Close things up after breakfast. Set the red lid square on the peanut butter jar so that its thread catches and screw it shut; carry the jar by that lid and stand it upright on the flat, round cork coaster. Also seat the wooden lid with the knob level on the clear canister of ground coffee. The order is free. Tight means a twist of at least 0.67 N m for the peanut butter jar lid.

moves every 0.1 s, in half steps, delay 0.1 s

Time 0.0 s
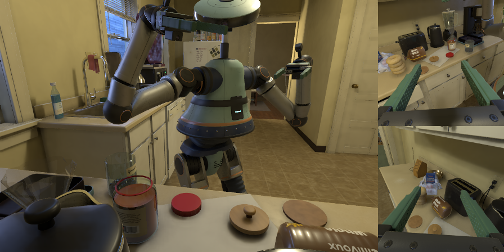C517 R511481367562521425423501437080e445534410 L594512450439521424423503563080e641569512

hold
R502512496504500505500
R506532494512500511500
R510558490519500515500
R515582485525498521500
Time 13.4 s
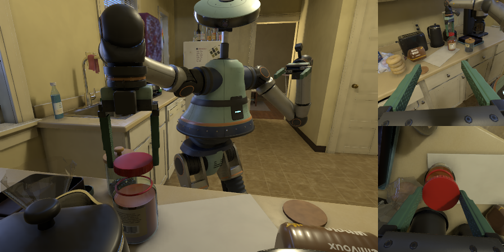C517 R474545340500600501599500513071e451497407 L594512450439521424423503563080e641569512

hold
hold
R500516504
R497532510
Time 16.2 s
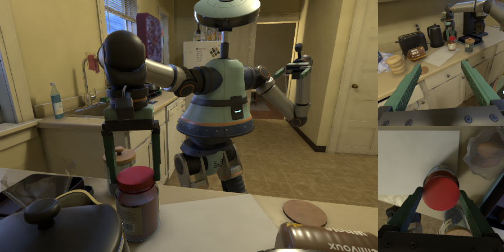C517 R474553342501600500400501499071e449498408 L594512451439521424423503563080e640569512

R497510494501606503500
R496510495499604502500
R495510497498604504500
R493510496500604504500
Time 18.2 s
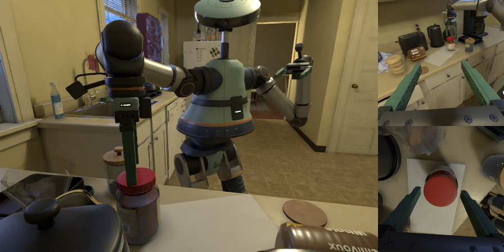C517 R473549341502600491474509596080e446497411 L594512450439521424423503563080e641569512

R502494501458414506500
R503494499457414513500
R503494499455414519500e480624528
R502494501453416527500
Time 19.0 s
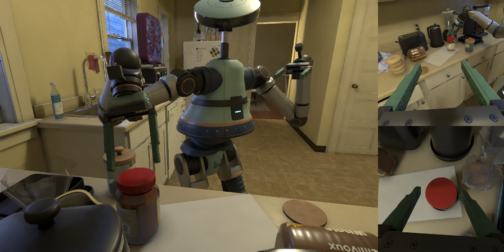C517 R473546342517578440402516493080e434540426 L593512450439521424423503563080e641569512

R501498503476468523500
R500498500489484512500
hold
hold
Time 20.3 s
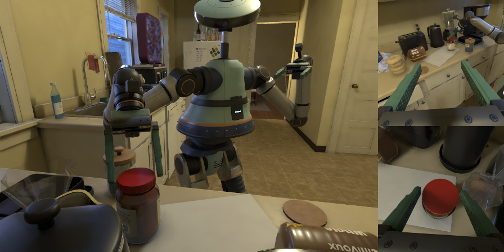C517 R475553339520571432404500472080e435551433 L593512450439521424423503563080e641569512

R500500500
hold
R500500500500500500460
R500500500500500500460
R500500500500500500460
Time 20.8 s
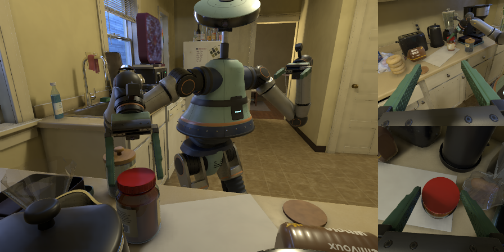C517 R475554339520571432404500472077e435551433 L594512450439521424423503563080e641569512

R500500500500500500490
R502496501500500500490 L500500496
R504478500500498500490 L501498478505500496500
R511456501500494500500 L502496455509498491500
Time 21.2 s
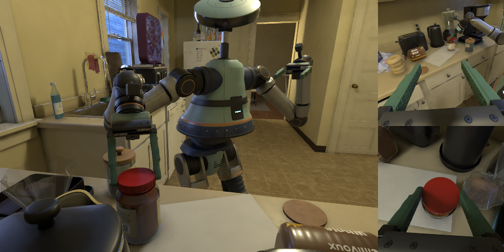C517 R475554339519571432404500472071e435551433 L593512450439521424423503563080e641569511

R532442504498488499500 L502504439516496488500
R558444511496482498500 L496516432520494484500
R579462514498478499500 L490536423525490480500
R593482514498478499500e496456477 L485554419528488479500
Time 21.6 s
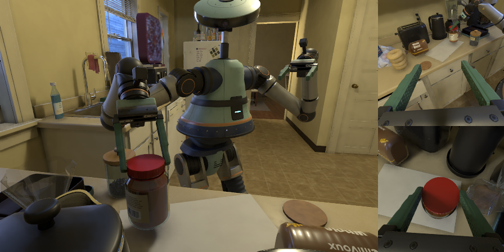C517 R482545340525571434407500464071e435545428 L593513437443535426422503562080e646559502

R599494516498478499500e495450479 L481564419522488485500
R600496517498476499500 L479566418511488492500
R600494517498476499500 L478566419500488500500
R602492518499476497500 L475566418492488507500
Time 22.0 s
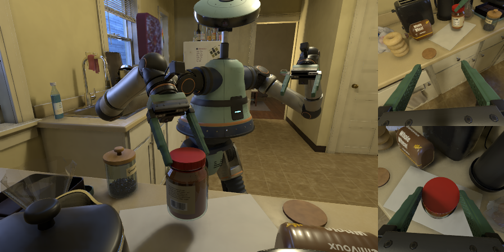C517 R502543343536571439414500449071e434533423 L590526419454552428417503556080e643554493

R600492517499476497500 L476566416481490514500e445574513
R599492516498476499500 L476564416472490519500
R599494516498476499500 L476562416462490523500
R599492516499478497500e556404469 L476560416459490525500
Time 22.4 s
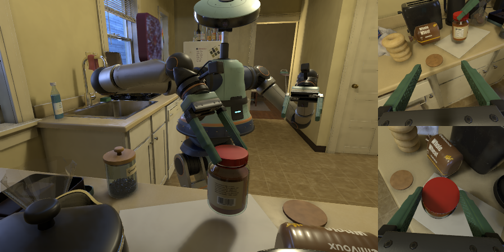C517 R524543346546571447424500434071e437509417 L585541401456540420413501549080e632568494

R600492514499478497500e565426465 L477554421460490523500
R601492515499476497500e572442464 L477544430464490519500
R600490514498476499500e574456465 L480534445474492513500
R599490516498476499500 L483522461484496509500
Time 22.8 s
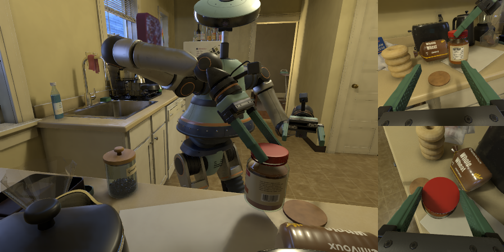C517 R546543350555571456437500422071e451490409 L579553383457508410410500543080e618579499

R595494514497476496500 L491510479
R587502512497476496500 L498504495497498501500
R558512507499478497500 L500500500
R532516504499484497500
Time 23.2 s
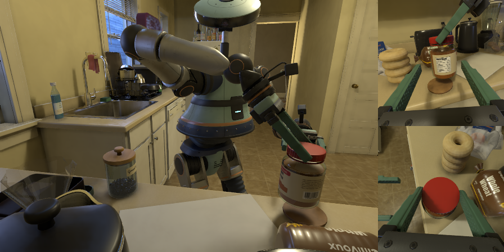C517 R567544353562571466452500412071e467485403 L577556377459500409409500541080e615580498

R510510499499492497500
hold
R498492499498500499500
hold
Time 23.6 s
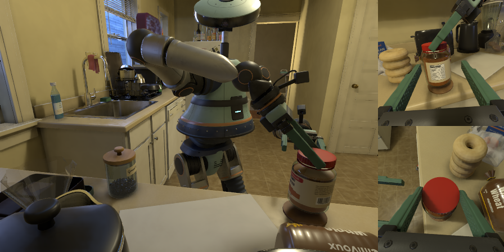C517 R572547354565571472460501409071e470488400 L577556377459500409409500541080e615580498

hold
hold
L499498502
hold
L499498502
R499494502
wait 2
R496506500
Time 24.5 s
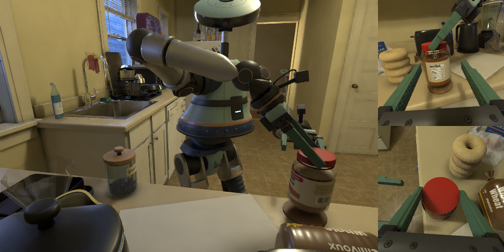C517 R572547354564571471459500409071e470488400 L577556378459500409409500541080e615580498

R492516498
R492520498
R496512500
R496510503
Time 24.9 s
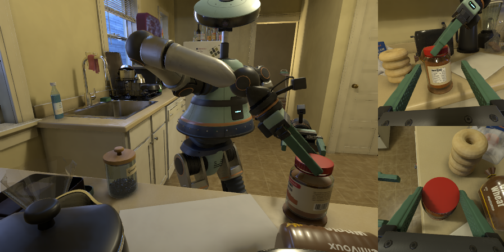C517 R570551353565571471459500409071e470489400 L577556377459500409409500541080e615580498

R497510501
R499506502
R499502502
hold
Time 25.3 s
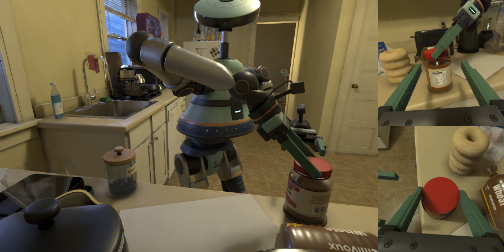C517 R570553353565570471459500409071e470490399 L577555378459500409409500541080e615580498

hold
R498502499501500498500 L494502478
L488506452
R500502500 L483508431
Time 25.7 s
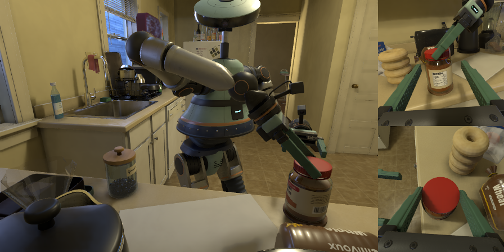C517 R570553353565570471459500409071e470490399 L576556374459500409409500541080e615579496

L481508423
L480506429
L480504441
L480502450
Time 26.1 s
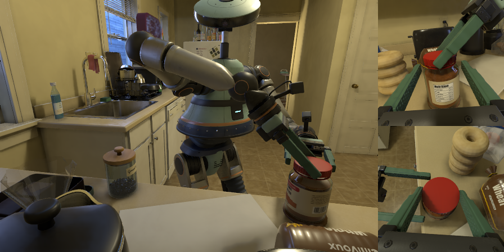C517 R570553353565570471459500409071e470490399 L572557359459500409409500541080e613571483

L482504458
L489512474
L497520489
L501518498
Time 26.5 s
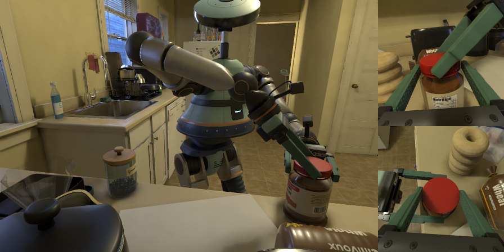C517 R570553353565570471459500409071e470490399 L569559352459499409409500541080e612564475

hold
hold
R500502500502514501500
R498502499502526501500e528458511
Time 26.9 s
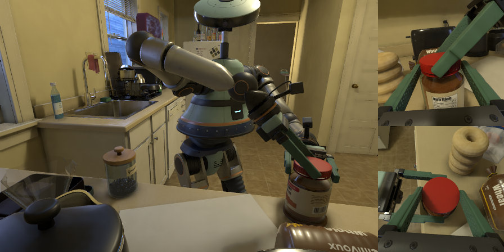C517 R570553353565570470458499409071e470490399 L569559352459498409409500541080e612564475

R498502499503532499500e529464509 L501516498
R496502498504534500500e525478505
R498502499504536500500
R498502499504536500500
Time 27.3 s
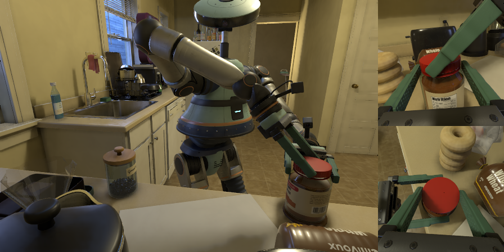C517 R570553353556570456439499421071e475482401 L569559352459498409409500541080e612564475

R497502501504534500500e522502494
R498502499503534499500e517514489
R498502499504524497500
hold
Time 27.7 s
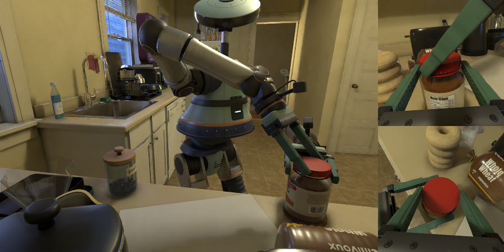C517 R570553353545570445424499435071e479482400 L569559352458499409409500542080e612564475

hold
R499500497503520499500 L502514496
R499500497503534499500 L502518496
R499500497503538499500e542502491
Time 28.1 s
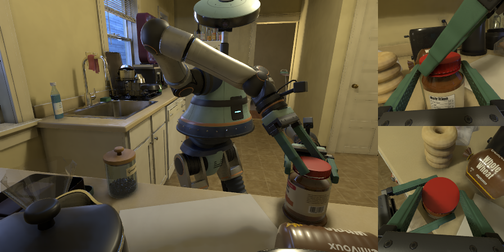C517 R570553353541570442419499441071e480482400 L569559352457499410410500543080e612564475

R497500496503538499500e536512488
R497500496504528497500
hold
hold
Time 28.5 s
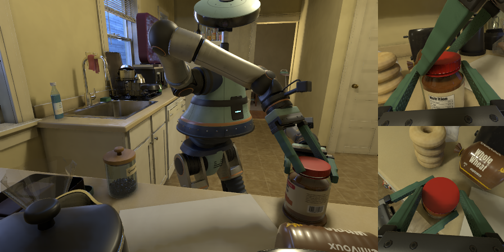C517 R569553353532570436411499454071e485483399 L569559352456499410410500544080e611564475

R501504494501512498510
hold
hold
hold
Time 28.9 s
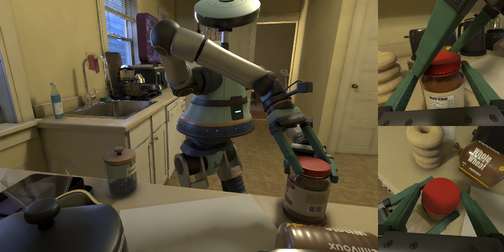C517 R569553352530570435409500458080e486483399 L569559352458498409409500542080e611564475

R498498499 L503516495
R496482503 L504506500
R492462507 L507496508
R480448512 L518492533503500499500e520520529
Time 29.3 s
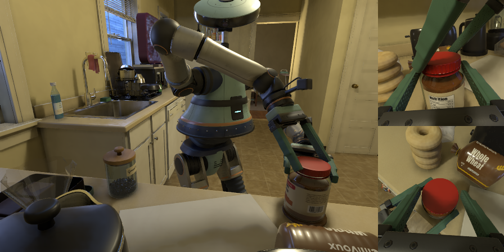C517 R569550353529570435409500459080e486483399 L569559352459499409409500541080e612564475

R465440517 L531490560e524540552
R449442518 L537482578
R438448514 L540470584
R447462510 L539460583
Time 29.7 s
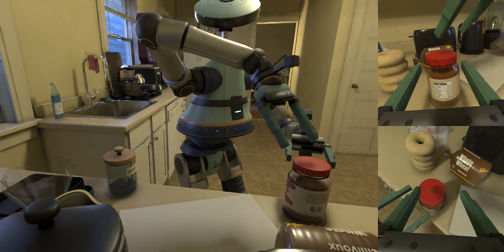C517 R560538356529570435409500459080e476478403 L576556366459500409409500541080e616572485

R464474508 L535458577
R482488504 L527464558
L517474539
R499500497 L509486521
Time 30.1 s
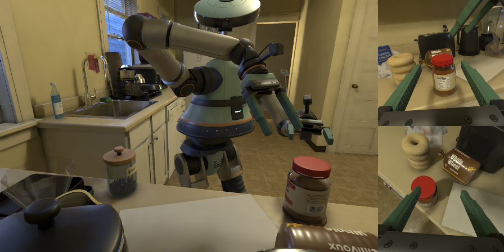C517 R553533358529570435409500459080e466479407 L582548381459501409409500541080e621577497

hold
R500500500
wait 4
L501502498
hold
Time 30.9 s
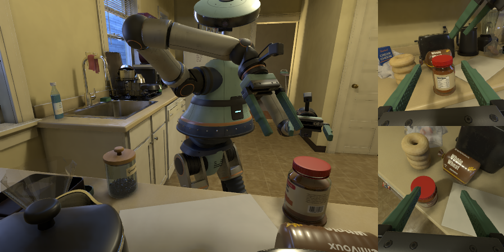C517 R553533358529570435409500459080e466479407 L583547382459500409409500541080e622577499

L500500500
hold
hold
hold
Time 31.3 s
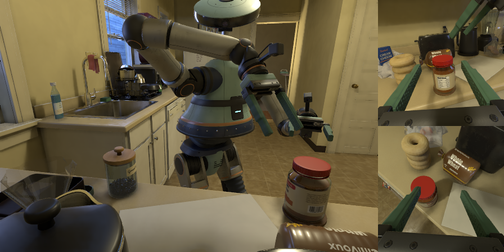C517 R553533358529570435409500459080e466479407 L583547382459500409409500541080e622577499

hold
hold
hold
hold
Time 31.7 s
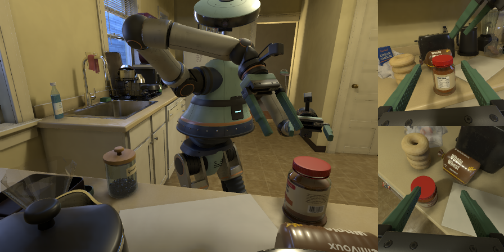C517 R553533358529570435409500459080e466479407 L583547382459500409409500541080e622577499

done
